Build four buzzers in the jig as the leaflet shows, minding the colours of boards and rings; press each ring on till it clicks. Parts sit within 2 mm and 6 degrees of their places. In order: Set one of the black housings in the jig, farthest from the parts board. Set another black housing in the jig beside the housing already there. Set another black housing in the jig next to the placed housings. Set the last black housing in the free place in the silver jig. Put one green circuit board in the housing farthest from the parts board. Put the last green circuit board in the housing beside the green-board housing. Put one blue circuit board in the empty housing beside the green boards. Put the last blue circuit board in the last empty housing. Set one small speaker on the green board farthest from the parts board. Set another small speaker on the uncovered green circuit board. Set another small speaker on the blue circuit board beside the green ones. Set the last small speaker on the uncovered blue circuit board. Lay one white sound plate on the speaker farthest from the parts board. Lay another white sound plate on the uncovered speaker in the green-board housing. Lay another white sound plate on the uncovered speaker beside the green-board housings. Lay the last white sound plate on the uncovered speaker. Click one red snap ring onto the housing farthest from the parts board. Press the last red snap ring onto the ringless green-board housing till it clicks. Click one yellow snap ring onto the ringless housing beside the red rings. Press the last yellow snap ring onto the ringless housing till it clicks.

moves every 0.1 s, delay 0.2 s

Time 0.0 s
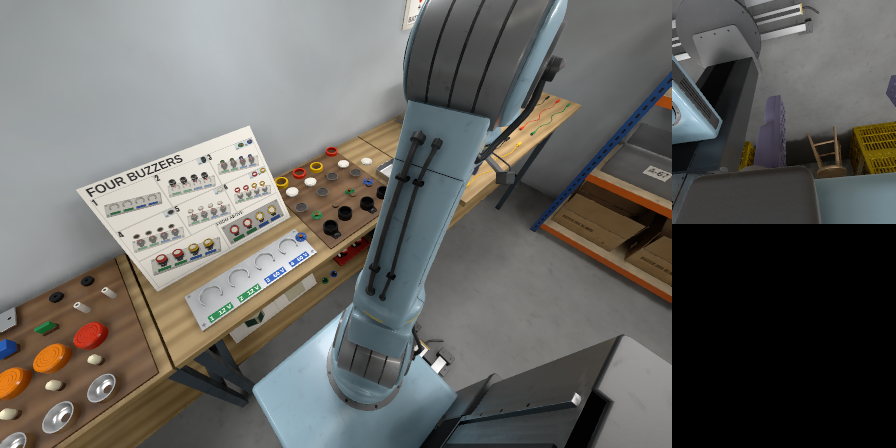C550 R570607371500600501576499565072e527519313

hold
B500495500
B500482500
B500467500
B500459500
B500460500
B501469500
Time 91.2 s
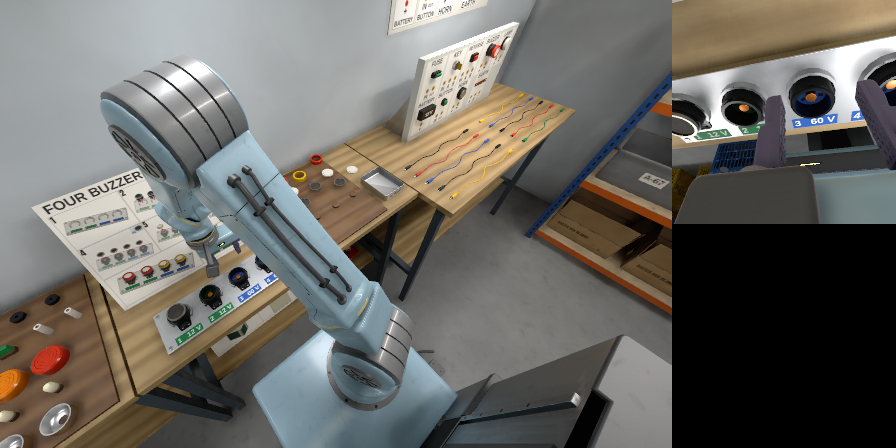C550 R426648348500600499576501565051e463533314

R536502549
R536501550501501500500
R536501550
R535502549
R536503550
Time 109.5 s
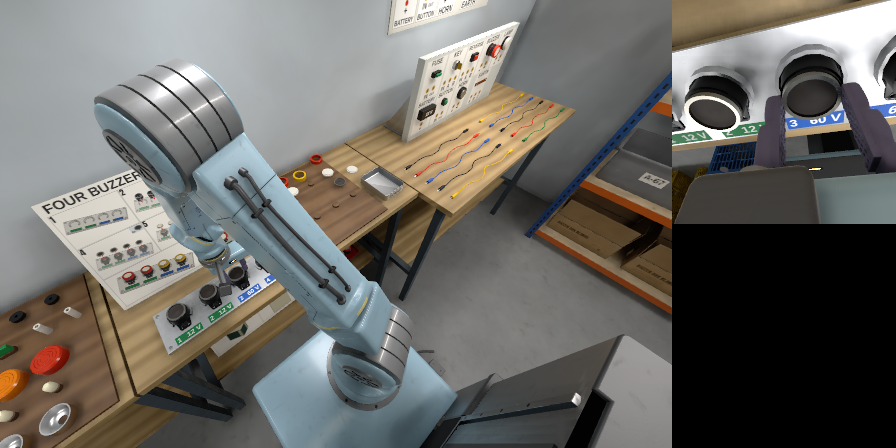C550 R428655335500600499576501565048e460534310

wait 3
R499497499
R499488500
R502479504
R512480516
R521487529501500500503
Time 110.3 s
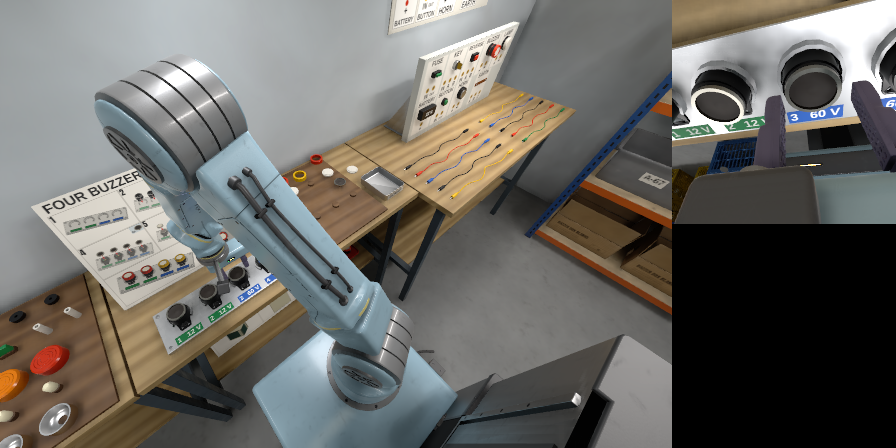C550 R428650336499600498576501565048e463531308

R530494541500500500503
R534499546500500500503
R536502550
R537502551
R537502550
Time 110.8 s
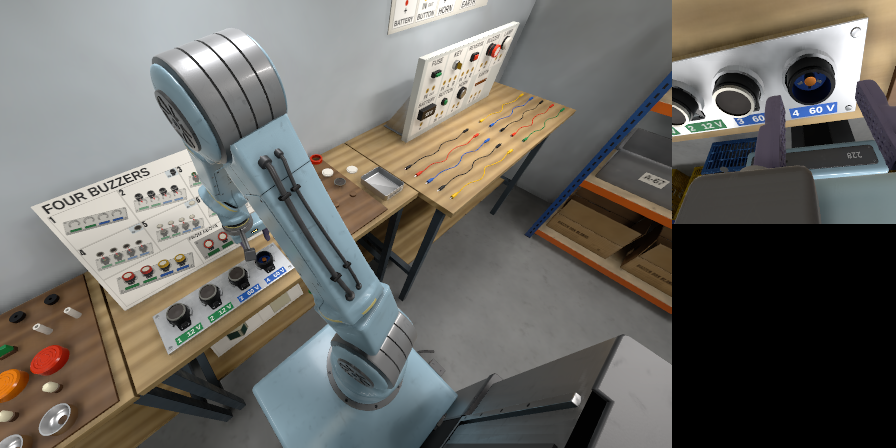C550 R446647360499600499576501565051e473530319

R537502550e512508528
R537502551e512509529
R535502549e515510529
R536502549
R537502550
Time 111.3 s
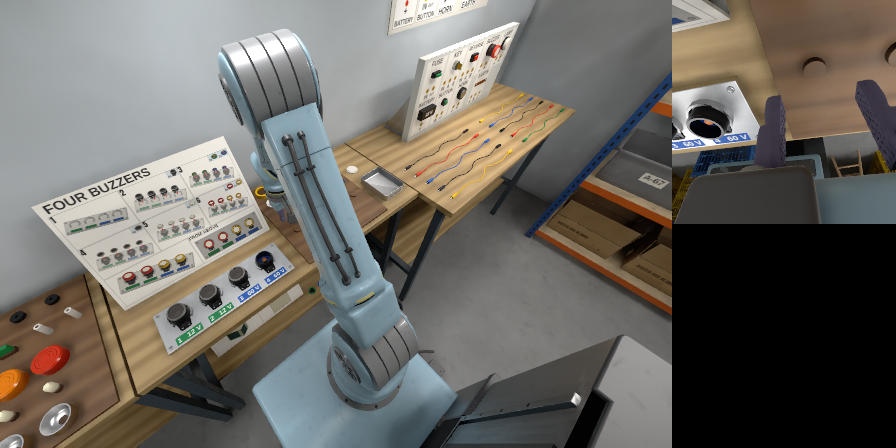C550 R464648385500600499576501565051e481535336

R537501551
R536501551
R536502550
R536502549
R534503546501500500500
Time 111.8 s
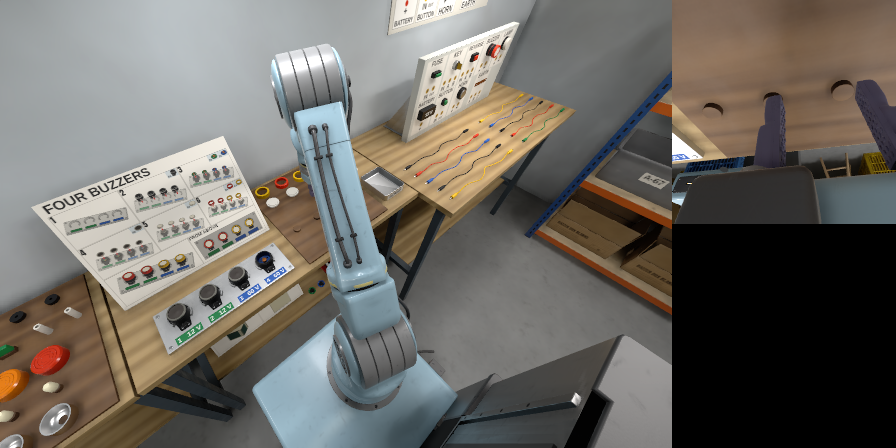C550 R486649415500600499576501565051e491544352

R530504541
R519510527
R509515512
R502511503
hold
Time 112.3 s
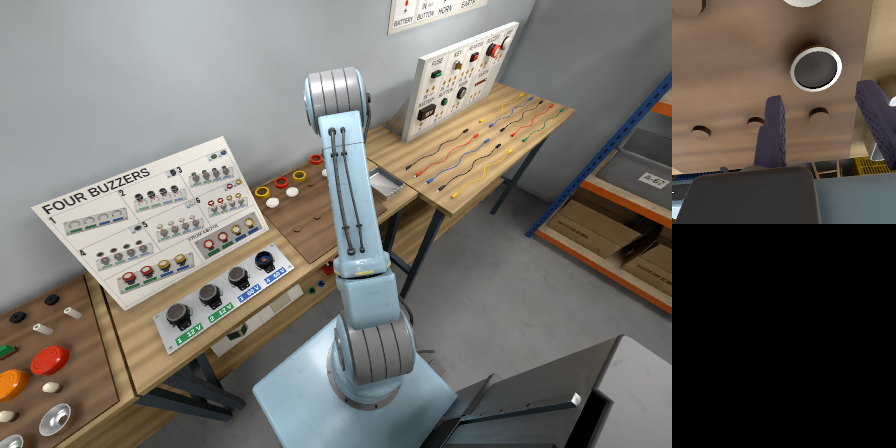C550 R497653430500600499576501565051e498555364

hold
hold
R500500500
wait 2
R500506500
R500511500
R500513500
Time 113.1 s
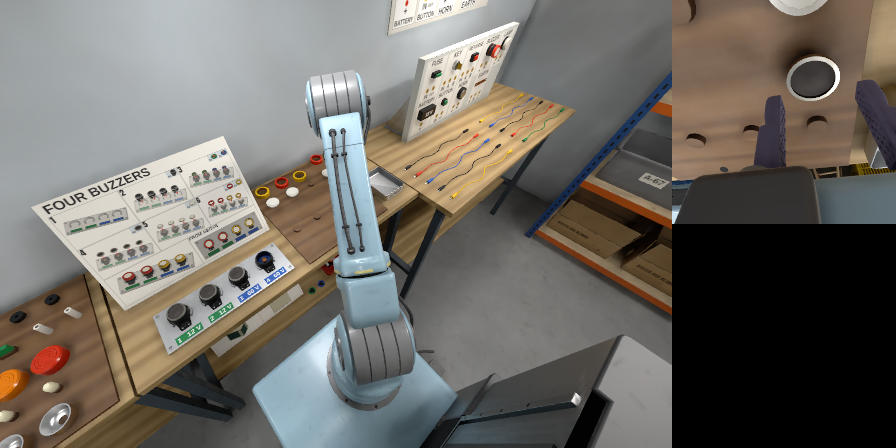C550 R497655430500600500576500565051e498555365

R500511501
R501507501
R502502501
R502500501
hold
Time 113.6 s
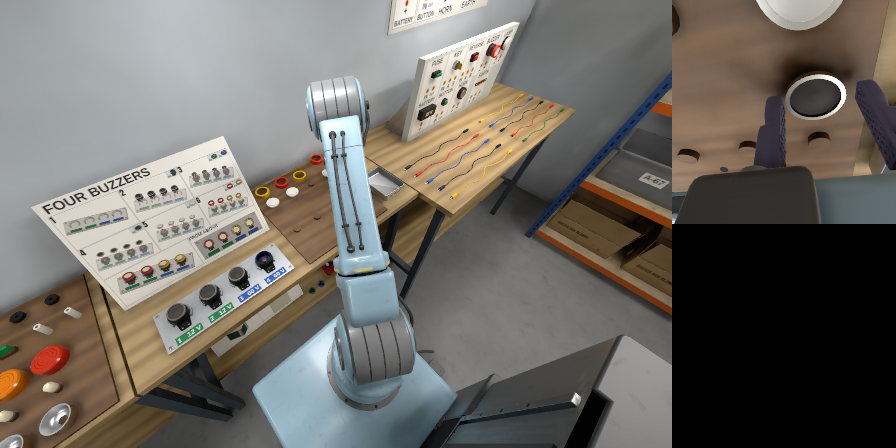C550 R498660431500600500576500565051e498558367

hold
R500499500500500500486
hold
hold
hold
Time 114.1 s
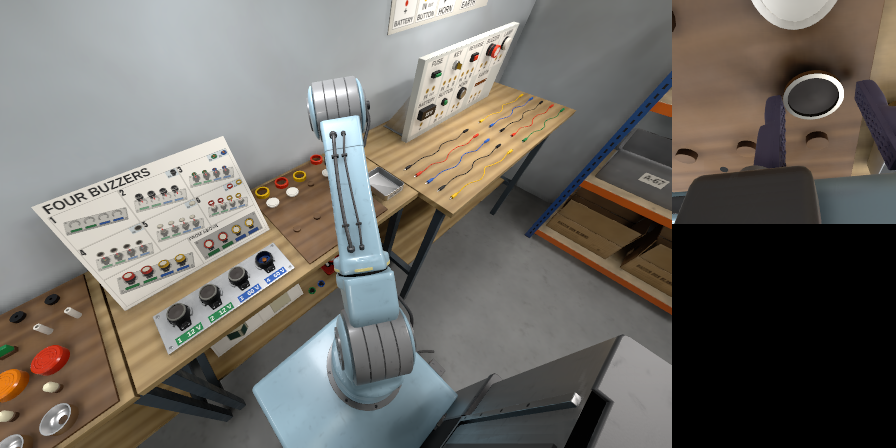C550 R498659431500600500576500565042e499558367

hold
R499500500500500500492
hold
hold
hold
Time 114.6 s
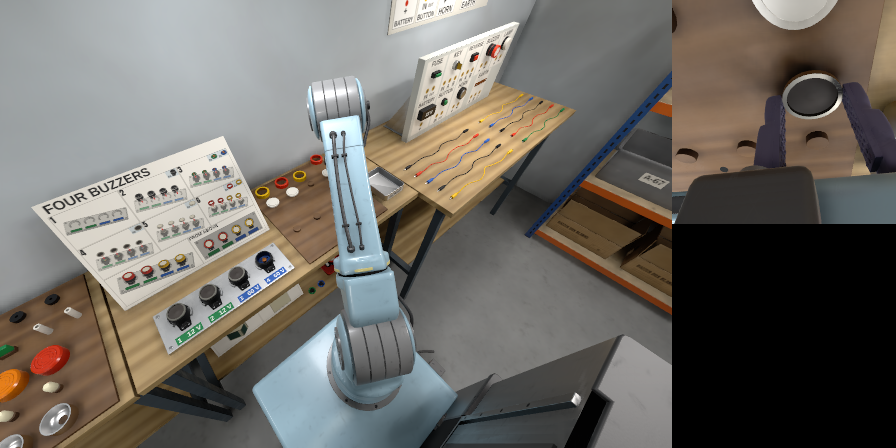C550 R498659431500600500576500565041e498558367

R500490499500500500504
R498480496
R491478485
R482483473
R474489461
R469495453
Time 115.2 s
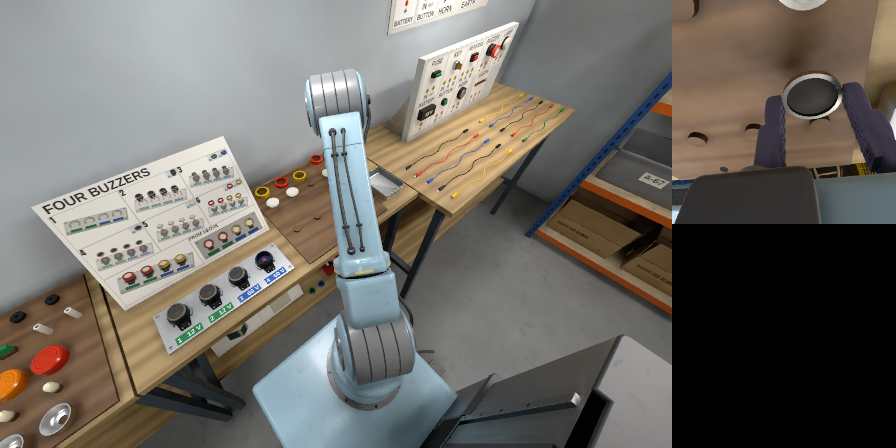C550 R495652426500600500576500565041e497550360

R467498450
R468498451
R468497450
R468498451
R467498450
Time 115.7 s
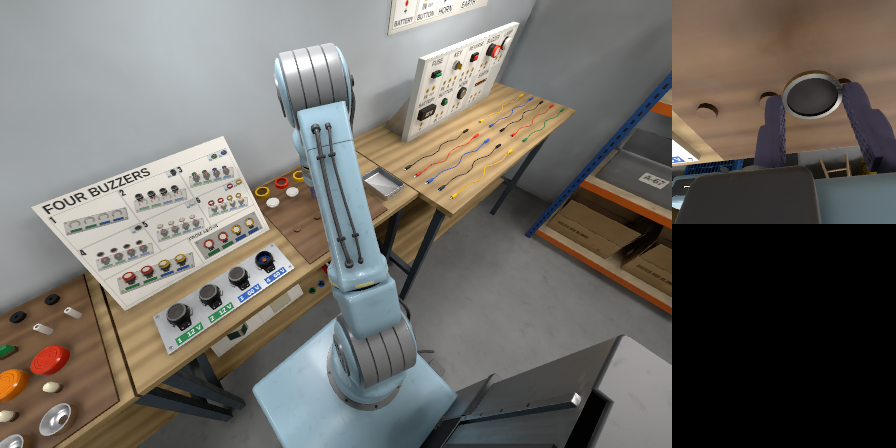C550 R478650401500600500576500565041e488538344

R468498451
R467497450499500500500
R467497450
R468498451
R468498452
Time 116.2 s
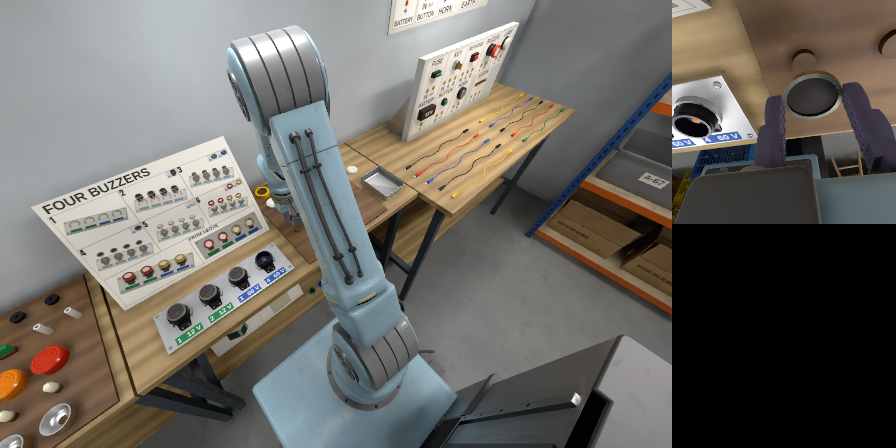C550 R460648373500600500576501565041e479531328

R471499456e484495472
R476501462
R484508475
R492513489
R497510497
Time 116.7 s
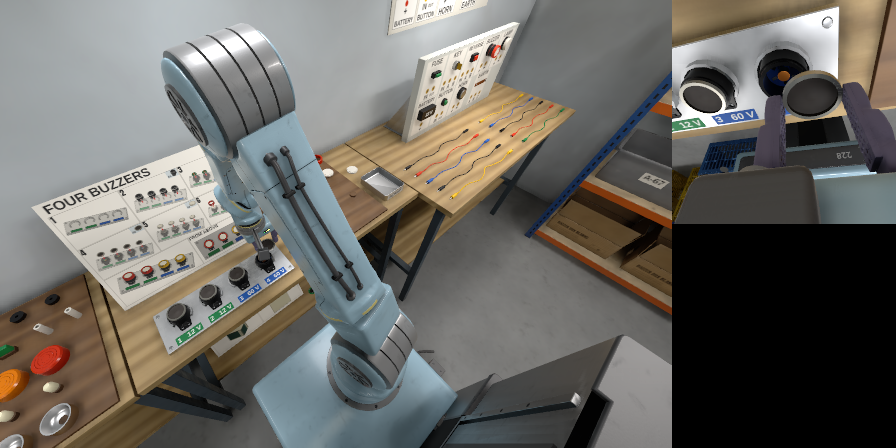C550 R444649349500600499576501565041e471529316

R499504499
hold
hold
hold
hold
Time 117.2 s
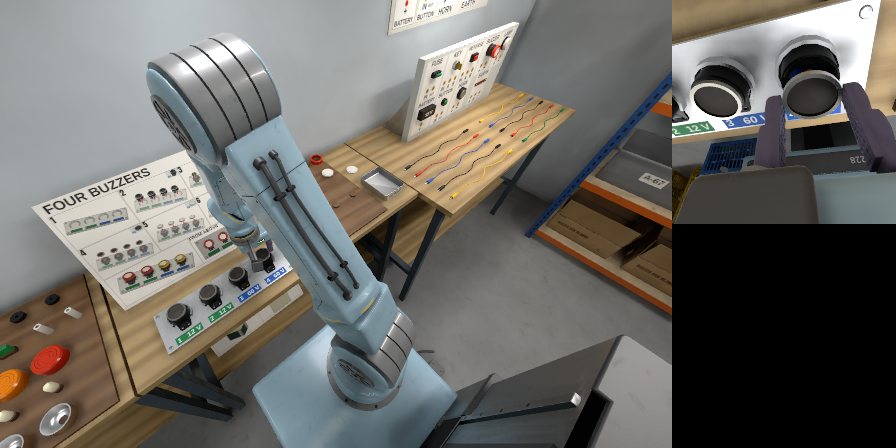C550 R444652348499600499576501565041e469530316

hold
R500502500
R500504500
R500505500
R500506500
R500506500
R500505500
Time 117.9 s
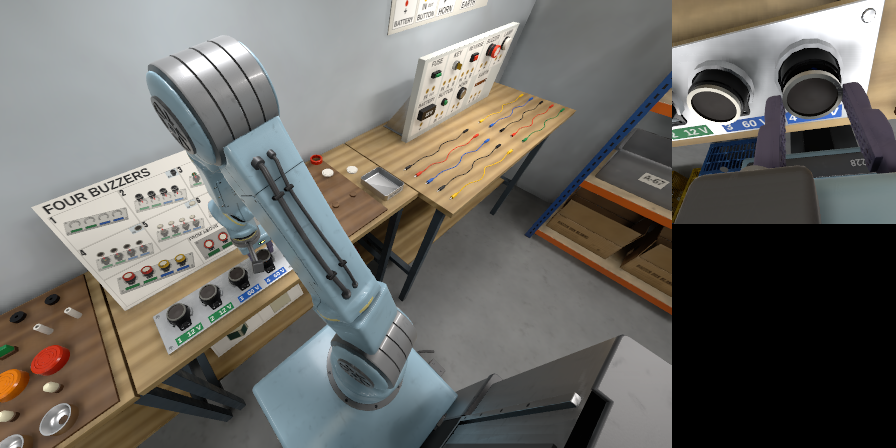C550 R443654348499600499576501565041e468532318

hold
hold
hold
R500500500500500500510
R500500500500500500506
hold
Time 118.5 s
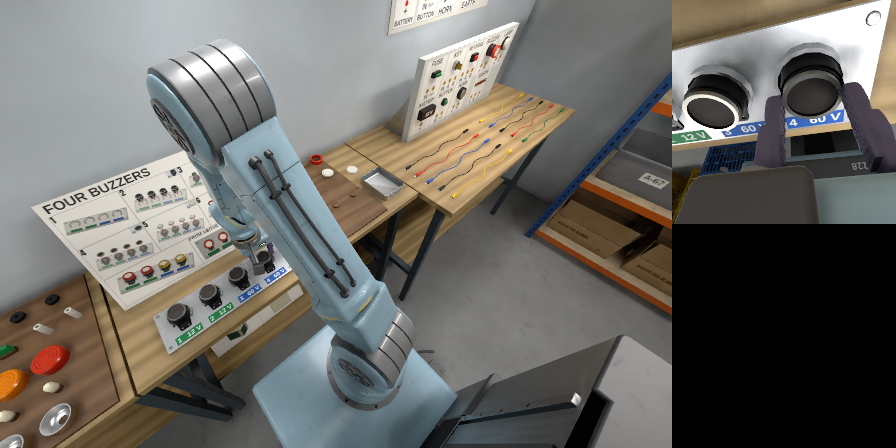C550 R443655348500600499576501565042e467532318

hold
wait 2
R499500500
R499497499
R499489500
R501480503
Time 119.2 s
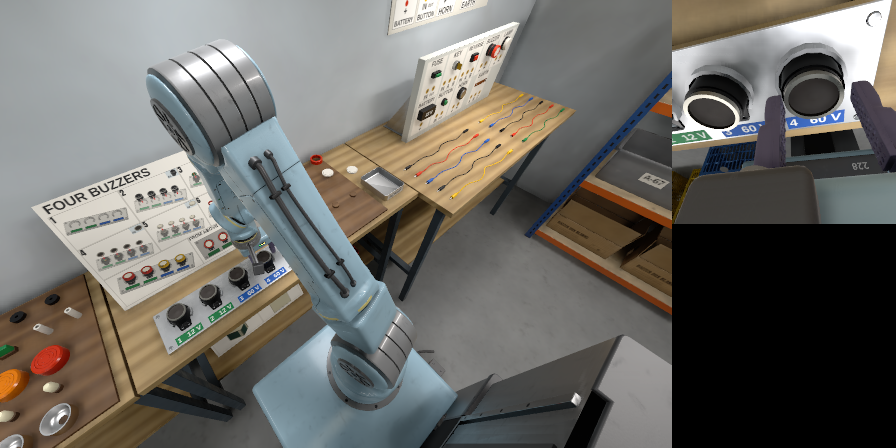C550 R443654348500600499576501565047e468532318

R503481514
R506486527500500500503
R508494542
R510500552
R511503557
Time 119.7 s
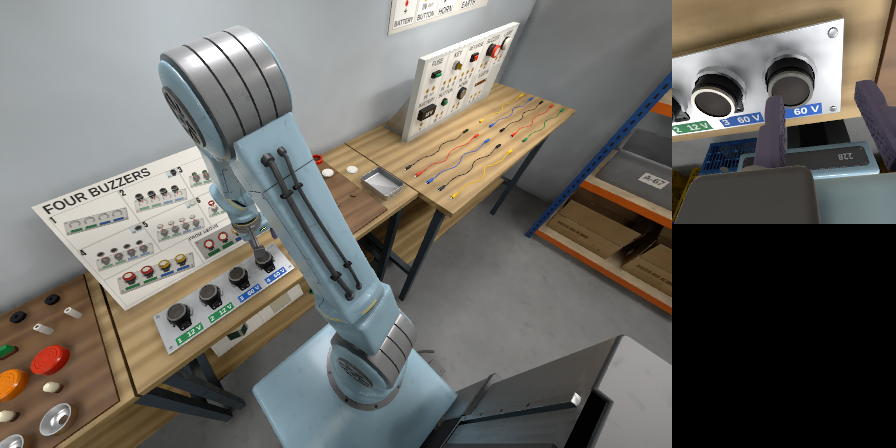C550 R445647359499600499576501565050e473530320

R511503557
R510503559
R509503559
R509503559
R510503558
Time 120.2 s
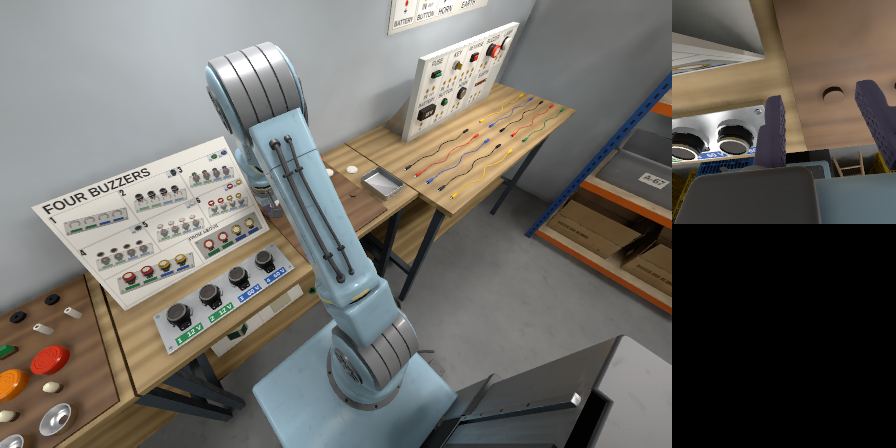C550 R451648391500600499576501565050e474540338

R508504553501500500500
R507505546
R504510529
R502514514
R500511504
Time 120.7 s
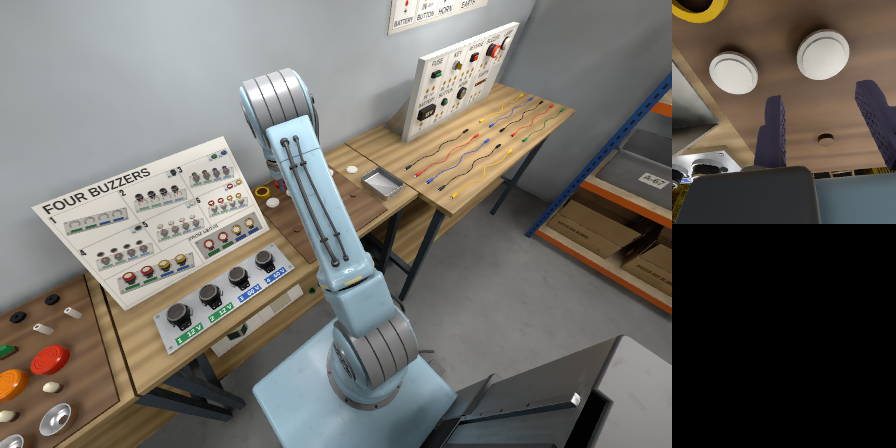C550 R455652417500600499576500565050e475552354

hold
hold
hold
hold
R500506500
R500512501
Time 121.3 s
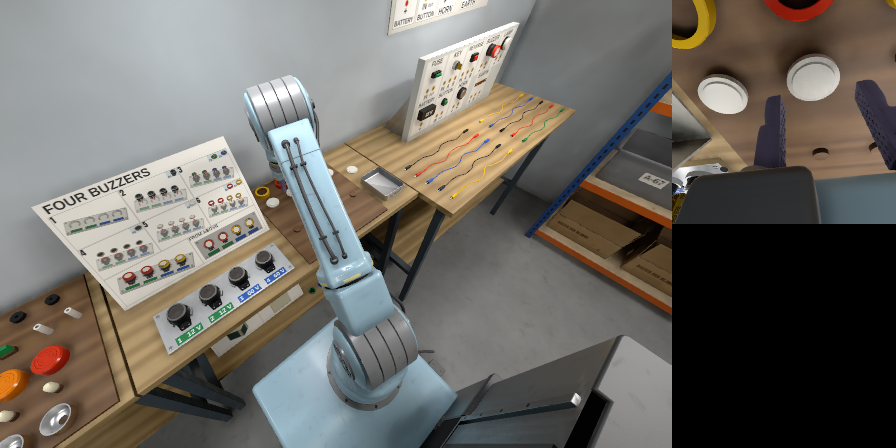C550 R455654418500600500576500565050e475554355

R500514501
R501512500
R501507500
R501502501
R501500501
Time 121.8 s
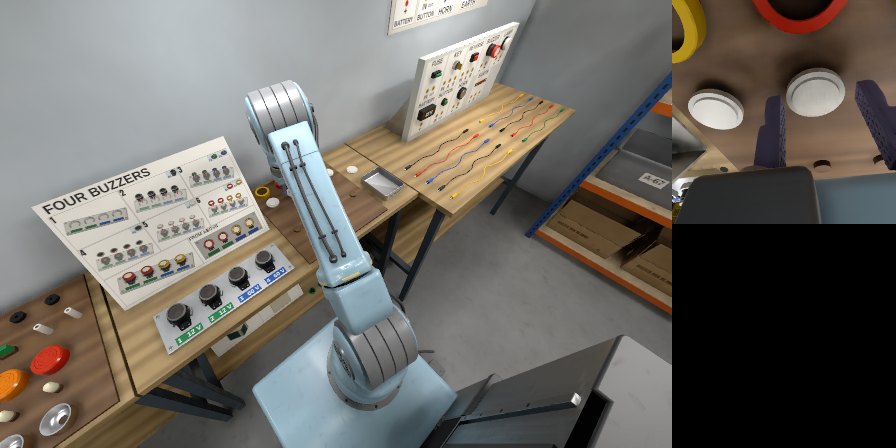C550 R456660418500600500576500565050e475557358

hold
R500500500500500500487
hold
hold
hold
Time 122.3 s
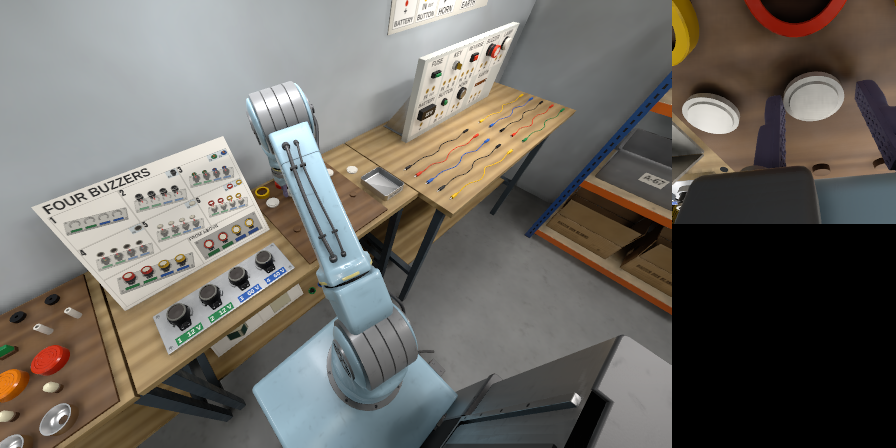C550 R456660418500600500576500565042e475557358

R500500500500500500493
hold
hold
hold
R500488498
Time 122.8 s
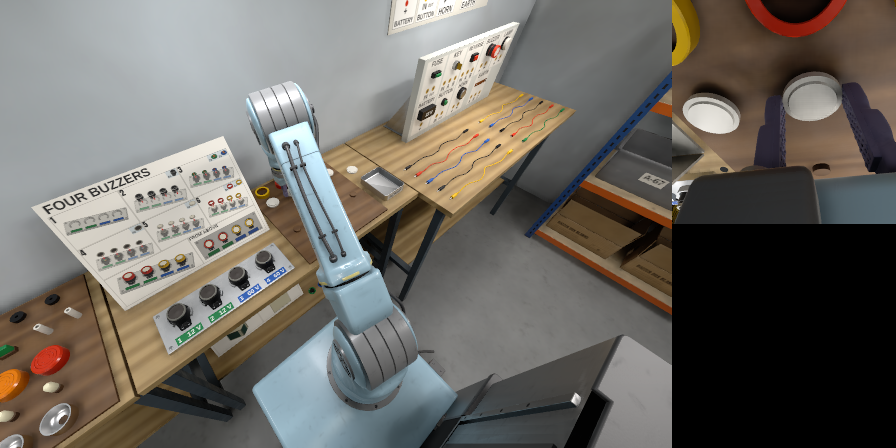C550 R456660418500600500576500565041e475557358

R500478492
R500479475
R498488457
R494493444
R490495437
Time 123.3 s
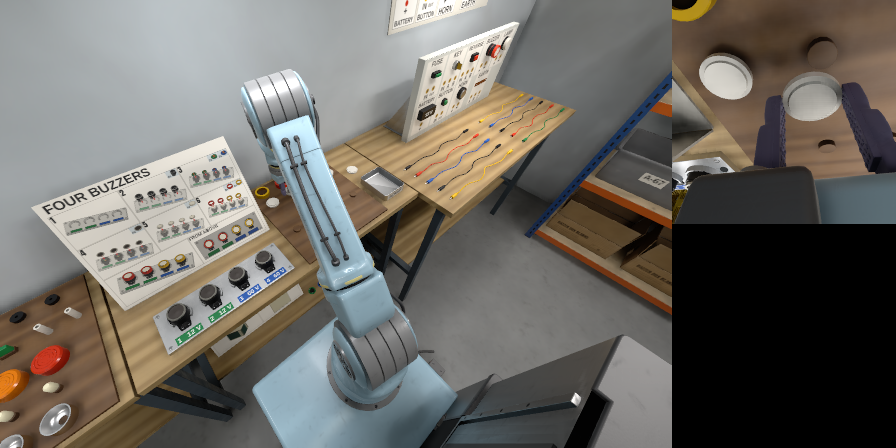C550 R456652408500600500576500565041e476548350

R485497436
R480497437
R475497440
R472497441e484488462
R468497442
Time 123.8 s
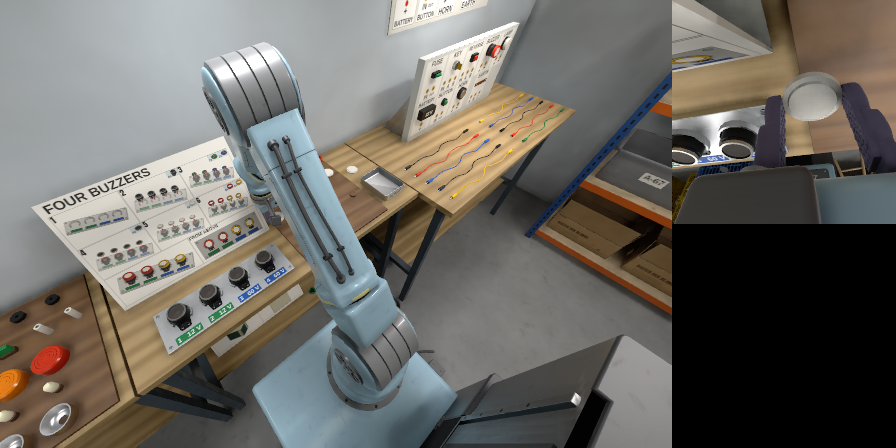C550 R447650374500600500576500565041e472535330

R464497444499500499500
R462497448
R460498449
R459498450
R458497449
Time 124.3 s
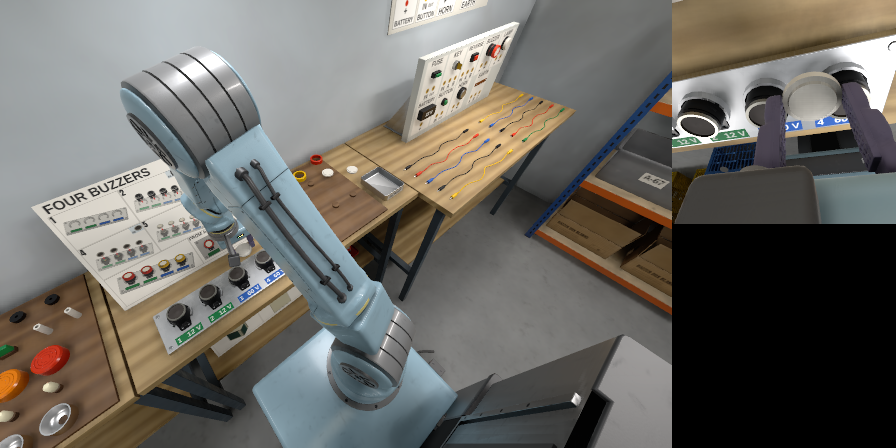C550 R425649341500600499576500565041e462533310

R458497450
R458497451
R461498454
R466501459
R476508472
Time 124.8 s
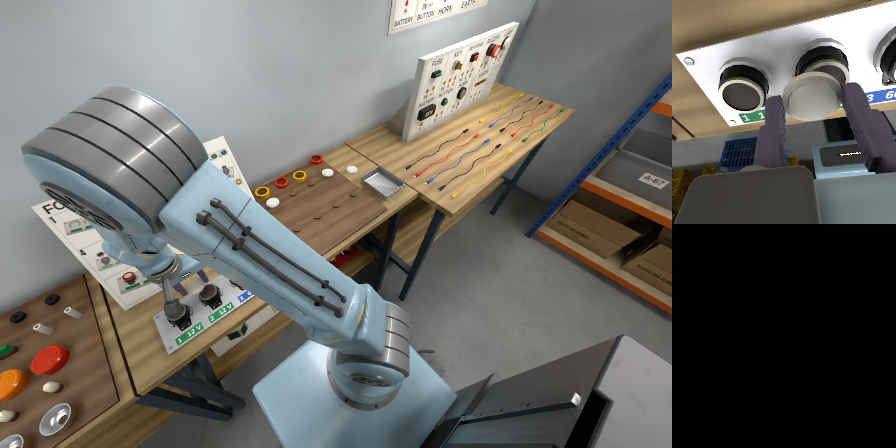C550 R405647317500600499576500565041e453535294

R488514487
R496510496
R499504499
hold
hold
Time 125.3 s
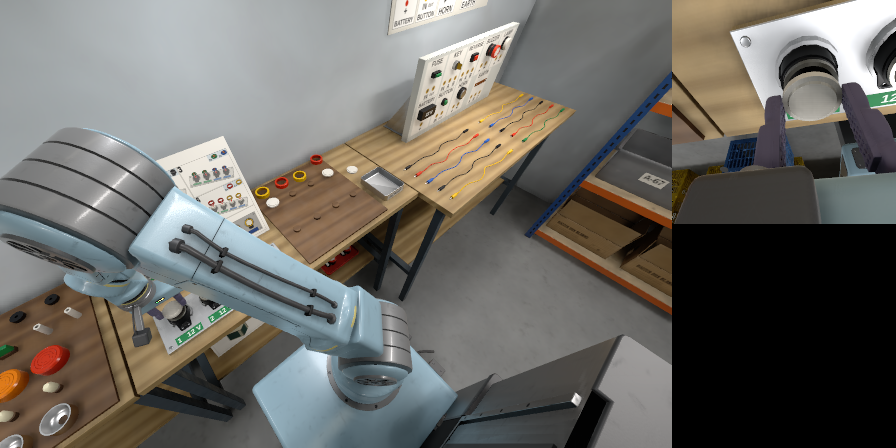C550 R398651309500600499576501565041e448539290

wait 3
R500502500
R500505500
R500506500
R500506500
R500504500
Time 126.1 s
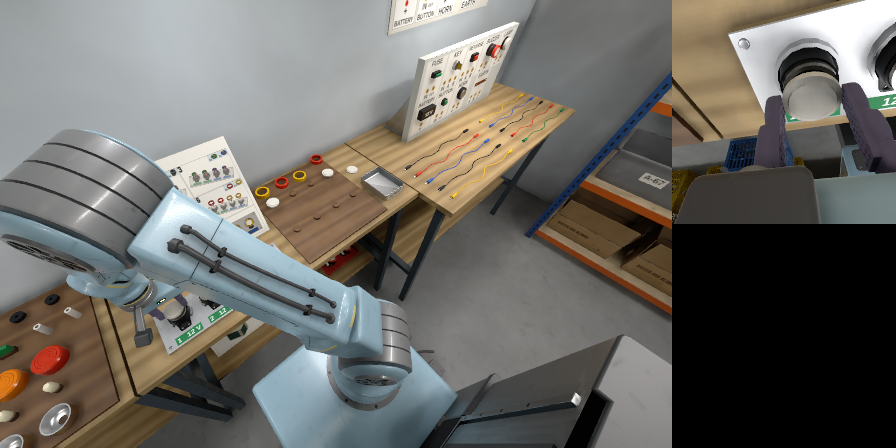C550 R398653309500600499576501565041e447540290

R500503499
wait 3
R500500500500500500510
R500500500500500500507
hold
hold
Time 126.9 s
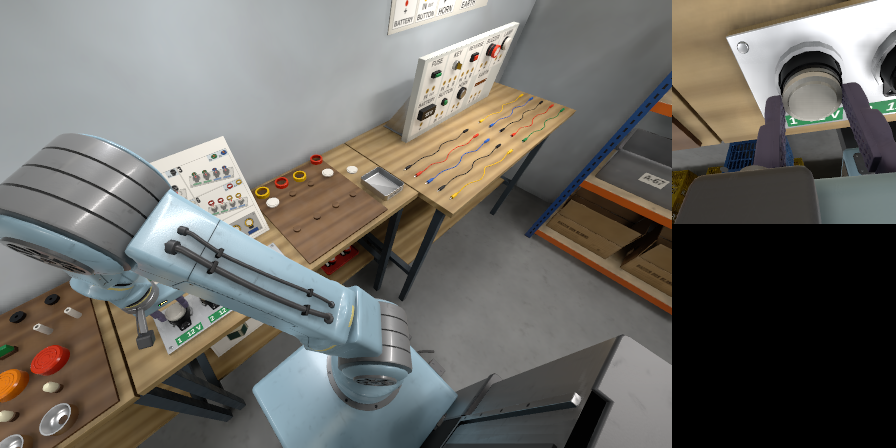C550 R398654309500600499576501565041e446541290

hold
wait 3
R499499500
R499497499
R500487500
R502478503500499500500
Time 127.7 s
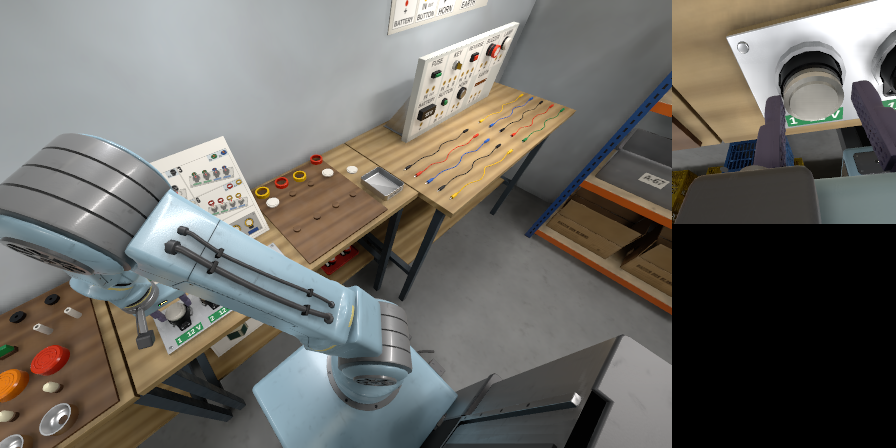C550 R397654309500600499576501565048e446540290

R511478512500494501500
R522486523500489501503
R533493535500484501503
R541499543500480502500
R544502546500479502500
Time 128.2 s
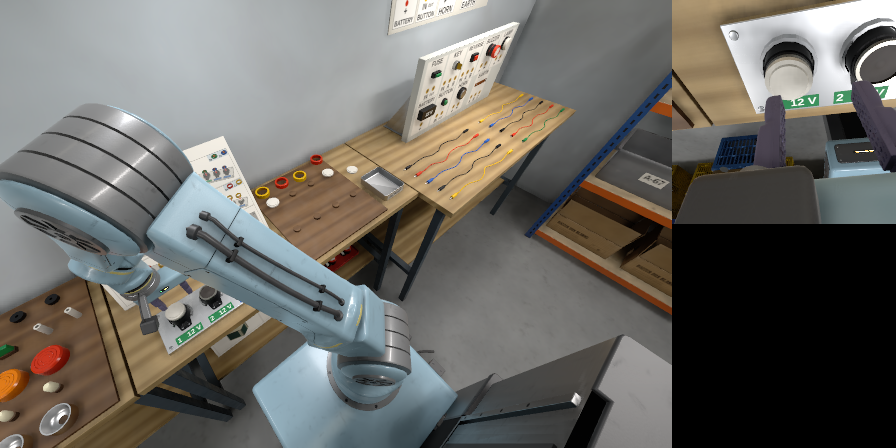C550 R404645316499600499568501574051e456533296

R544503546500479502500
R544502546500479502500
R544502546500479502500
R544502546501479502500
R543503546501478502500
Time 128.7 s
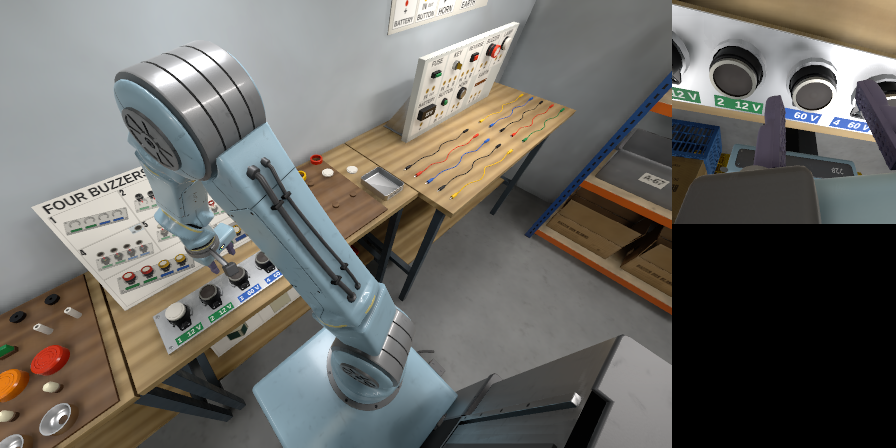C550 R428646341496600498534503594051e471529316

R540502547500475502500e527503532
R536502548500473502500e526506532
R529503549501473502500e526509534
R525503553501473502500e526513536
R516503558500475502500e520519538
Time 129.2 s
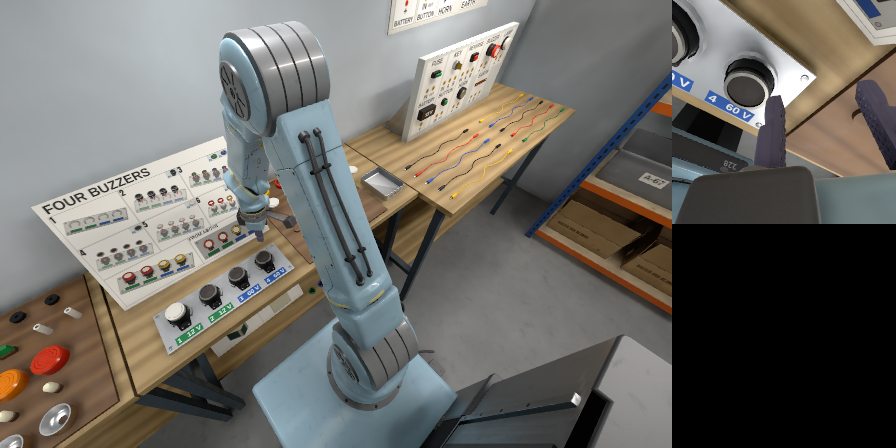C550 R450648367493600497489503599051e486532334

R504503560500479502500
R491504556501481502500
R482504547501482502500
R483509531501487501500
R489515515
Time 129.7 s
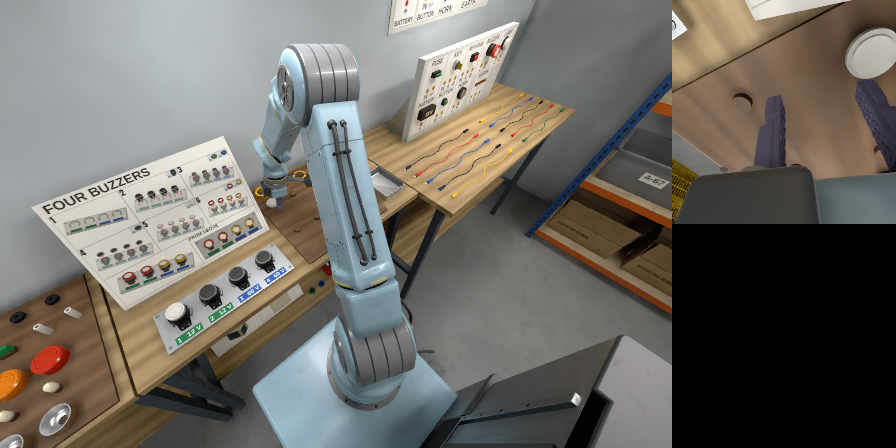C550 R451650400492599494446501584051e491545353

R495512505
R498505501
hold
hold
hold
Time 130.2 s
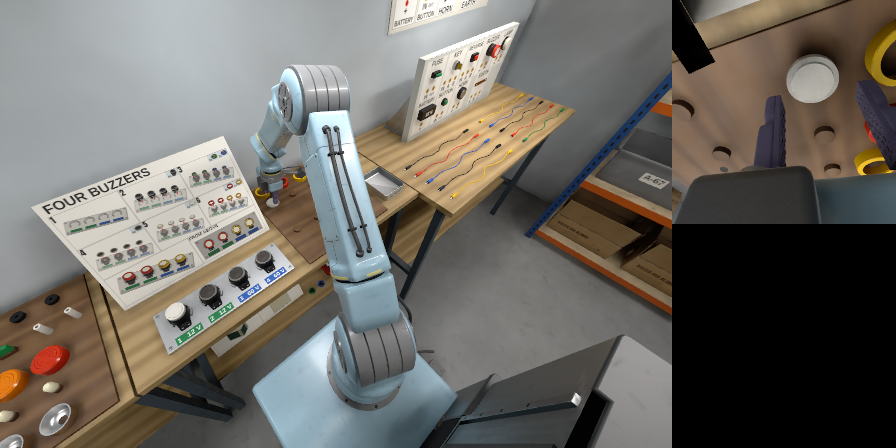C550 R448654404492600494442500581051e489550358

R500506500
R499512500
R499514500499500500500
R500512500
R500508502
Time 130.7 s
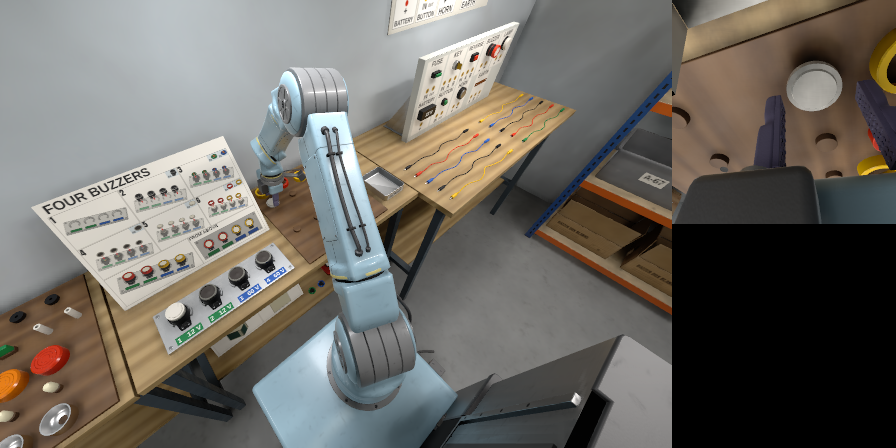C550 R448658404492599494442500581051e489552359

R499503502
hold
hold
R500500500500500500486
hold
